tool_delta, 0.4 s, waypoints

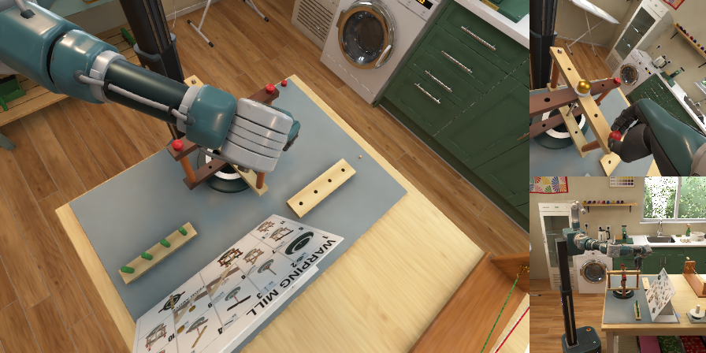R 37 454 275, 0 100 0, 36 0 93, 13, tips 15 32 124, 21 59 126, 3 62 125, -12 54 122, -28 55 109. Base. Camera 726, 8 91 41, 100 -9 0

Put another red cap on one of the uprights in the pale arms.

R498498506500500500487t501514495i499491497m500495498r500500500l500500500 B500500500
